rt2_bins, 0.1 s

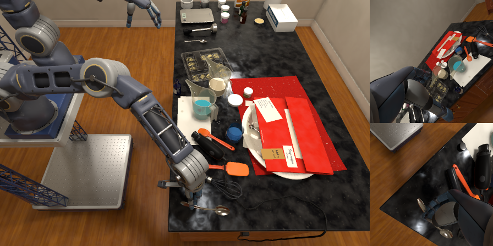R 781 -432 47, 1 -68 -73, 18 72 -67, 0, tips 12 32 104, 19 43 104, 4 42 104, -9 34 50. L 622 75 375, 0 0 -100, -100 0 0, 81, tips 13 10 103, 18 -89 104, 3 -89 105, -11 -90 102. Camera 757 -575 760, 0 55 -84, 100 -1 0

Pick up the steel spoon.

0 129 129 138 114 131 128 255 128 128 128 128 128 128 128 128 128 128 128 127 128 128 128 128 128 128 0 128 128 128 128 128 128 128 128 128 128 128 128
